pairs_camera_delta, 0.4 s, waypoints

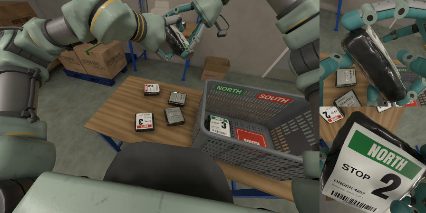R 70 -250 398, -66 42 63, -57 27 -78, 142, tips 0 -73 148, 71 40 146, -73 41 145. L 38 -233 379, 60 -27 76, 63 -42 -65, 67, tips 0 48 147, 32 -21 146, -33 -20 146. Base. Camera 1311, 0 -64 -77

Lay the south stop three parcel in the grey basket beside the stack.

R: position x=+43 y=+19 z=+16 rotation rx=+6.5 ry=-0.9 rz=-10.1 grip=-14 thumb thumb_x=+0 thumb_y=+30 thumb_z=+3 index index_x=-40 index_y=-22 index_z=+6 middle middle_x=+40 middle_y=-22 middle_z=+6 | L: position x=-38 y=+37 z=-11 rotation rx=-8.9 ry=-1.6 rz=-2.9 grip=+23 thumb thumb_x=+0 thumb_y=+4 thumb_z=+0 index index_x=+14 index_y=-6 index_z=+0 middle middle_x=-14 middle_y=-7 middle_z=+0 | base forward=+0 left=+0 turn_left=+0.0
